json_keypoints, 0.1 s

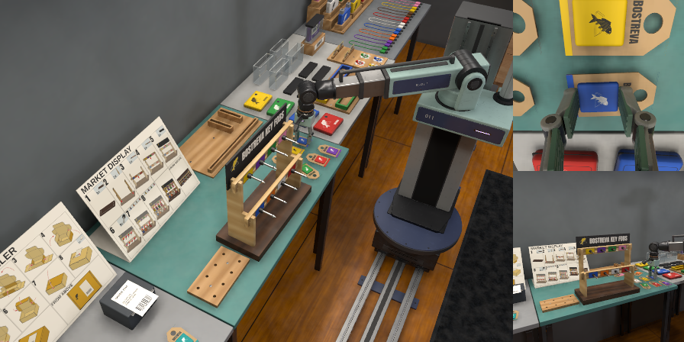R 383 -503 823, 0 0 -100, 3 -100 0, 41. Base. Camera 1893 95 2148, -64 -35 -68, -48 88 0
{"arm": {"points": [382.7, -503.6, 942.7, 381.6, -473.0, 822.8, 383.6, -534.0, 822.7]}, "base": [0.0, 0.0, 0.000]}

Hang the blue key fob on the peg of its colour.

{"arm": {"points": [383.5, -503.1, 956.7, 382.5, -475.4, 836.8, 384.4, -530.5, 836.7]}, "base": [0.1, 0.0, 0.000]}
